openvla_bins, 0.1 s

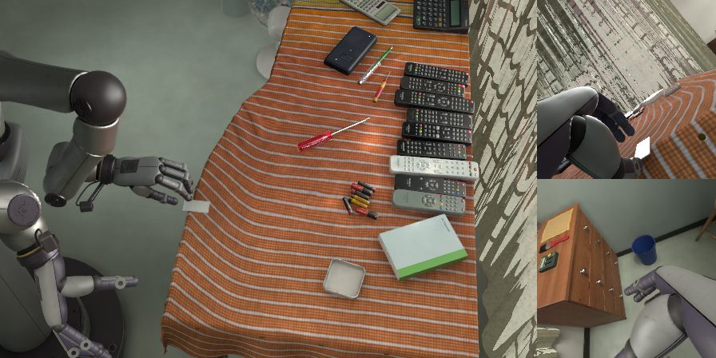R -244 223 1097, 83 33 45, -36 93 -2, 106, tips 16 -12 136, 28 115 137, 5 116 138, -18 116 134. L -197 39 1507, 67 45 59, -74 33 59, 31, tips 16 -28 137, 25 -75 138, 5 -75 138, -14 -76 134. Camera 1307, 1 -55 -83

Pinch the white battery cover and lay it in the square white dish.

128 128 128 128 128 128 255 128 128 128 128 128 128 128 128 128 128 128 128 131 131 132 128 128 127 77 128 128 128 128 128 128 128 128 128 128 128 128
